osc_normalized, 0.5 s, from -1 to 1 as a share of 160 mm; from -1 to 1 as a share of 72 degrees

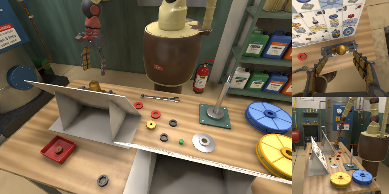R 484 -235 188, 19 -10 -98, 7 -99 11, 92. Camera 930 341 580, -64 -39 -66, -50 87 -3

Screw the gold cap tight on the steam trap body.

[-0.252, 0.133, 0.236, -0.075, -0.140, -0.001, -0.51]
